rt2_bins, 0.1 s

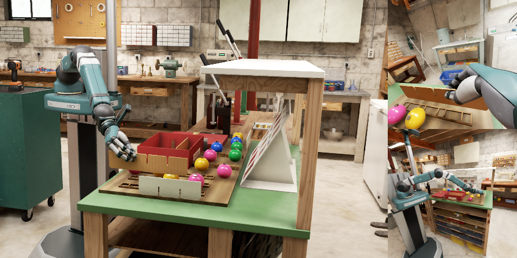R 502 712 960, -11 79 -60, 98 18 5, 0, tips 15 40 124, 21 53 125, 4 53 125. Base. Camera 1504 1449 1308, -87 -45 -20, -46 89 3

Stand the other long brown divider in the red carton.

0 112 125 133 128 128 132 255 128 128 128 128 128 128 128 128 128 128 128 128
